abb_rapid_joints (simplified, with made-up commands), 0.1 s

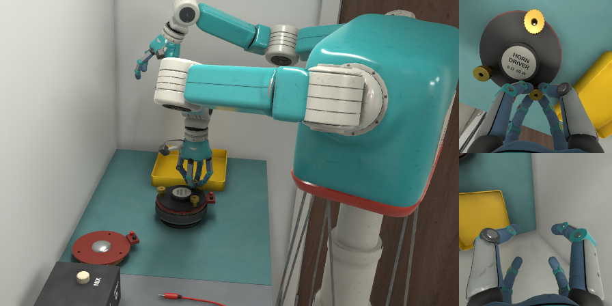R joints 69 21 -34 66 44 -90 65, 646 -119 299, 40 11 -91, 83 -45 32, 70, tips 0 -42 124, 41 0 123, 0 42 123, -42 0 123. L joints 84 12 -101 71 -88 61 85, 437 -6 88, -1 -1 -100, 99 17 -1, 16, tips 0 15 123, 14 0 123, 0 -14 123, -15 0 123. Torso joints 609. Base. Camera -169 1129 801, 37 -82 -44, -90 -44 7
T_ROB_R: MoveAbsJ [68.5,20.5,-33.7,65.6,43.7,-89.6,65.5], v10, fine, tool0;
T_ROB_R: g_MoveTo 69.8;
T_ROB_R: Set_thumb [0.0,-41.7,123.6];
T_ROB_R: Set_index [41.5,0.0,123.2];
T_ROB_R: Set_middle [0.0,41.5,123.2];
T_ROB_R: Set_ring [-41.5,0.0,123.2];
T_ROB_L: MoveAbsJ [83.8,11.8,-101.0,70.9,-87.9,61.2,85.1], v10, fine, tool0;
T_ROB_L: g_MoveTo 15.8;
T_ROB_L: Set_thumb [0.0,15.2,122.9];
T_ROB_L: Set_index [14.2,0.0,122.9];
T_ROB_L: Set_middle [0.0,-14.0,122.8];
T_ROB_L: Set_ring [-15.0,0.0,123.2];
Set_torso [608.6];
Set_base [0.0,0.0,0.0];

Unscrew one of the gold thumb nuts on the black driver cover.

T_ROB_R: MoveAbsJ [68.5,20.5,-33.7,65.7,43.7,-89.6,65.6], v10, fine, tool0;
T_ROB_R: g_MoveTo 69.7;
T_ROB_R: Set_index [41.9,0.0,122.5];
T_ROB_R: Set_middle [0.0,41.9,122.5];
T_ROB_R: Set_ring [-41.9,0.0,122.5];
T_ROB_L: MoveAbsJ [84.1,12.1,-101.2,71.5,-87.9,60.9,111.2], v30, fine, tool0;
T_ROB_L: g_MoveTo 1.0;
T_ROB_L: Set_thumb [0.0,2.1,115.9];
T_ROB_L: Set_index [-4.7,0.0,111.5];
T_ROB_L: Set_middle [0.0,5.1,111.5];
T_ROB_L: Set_ring [5.6,0.0,111.3];
